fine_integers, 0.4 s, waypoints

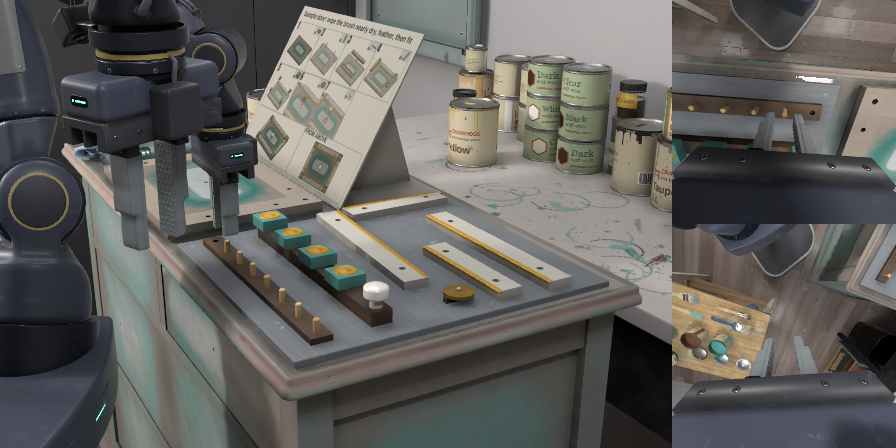R 353 -184 237, 0 0 -100, 50 86 0, 26. L 272 300 60, 0 0 -100, -58 81 0, 24. Base. Camera 587 -814 480, -14 93 -35, 99 14 -1
35250,-18426,23734,-8172,-30293,53,2623,27221,30032,5984,-9554,29890,16,2434,0,0,0

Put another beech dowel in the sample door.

35261,-18405,23733,-8169,-30282,57,2623,27171,30072,3811,-9557,29902,10,2434,-2,-13,-4
